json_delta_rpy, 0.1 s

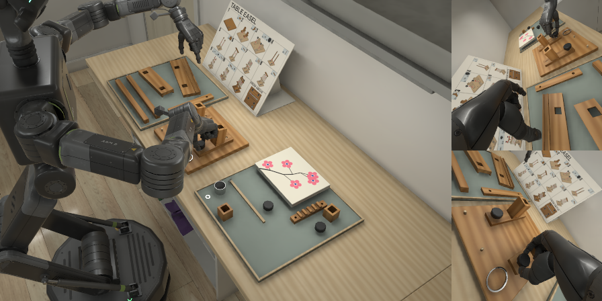R 442 -66 928, 1 -2 -100, 69 73 -1, 15, tips 13 26 124, 18 67 125, 6 45 70, -10 41 63, -21 40 56. L 505 343 1013, 0 0 -100, -50 87 0, 56, tips 15 2 124, 15 -95 125, 6 -44 74, -10 -40 66, -22 -39 60. Base. Camera 237 -1059 1887, 20 68 -70, 96 -28 0

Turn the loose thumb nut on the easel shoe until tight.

{"right": {"grip": 0.01, "thumb": {"thumb_x": -1.8, "thumb_y": -11.4, "thumb_z": 2.8}, "index": {"index_x": -2.1, "index_y": 11.0, "index_z": 2.8}}, "left": {"grip": 0.58}}
